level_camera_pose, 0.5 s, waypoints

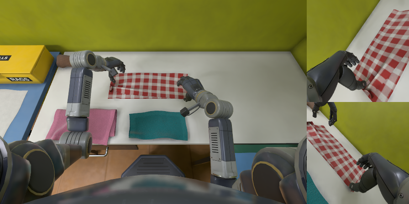R 142 576 362, -11 93 35, -34 -36 87, 62, tips 15 8 124, 21 85 125, 4 85 125, -12 86 122, -28 87 110. L -183 579 463, 0 100 1, -47 1 -88, 62, tips 15 -8 124, 21 -85 125, 4 -85 125, -12 -85 122, -27 -88 109. Base. Head 0 62. Camera 1440, 0 88 47, 100 0 0
R536644340489593535466464587062t500500500i500500500m500500500r500500500l500500500 L454645366500600501453501412062t500500500i500500500m500500500r500500500l500500500 B500500500 E500500

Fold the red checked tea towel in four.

R518643346485598511420482558062 L472644373500600500413500451062
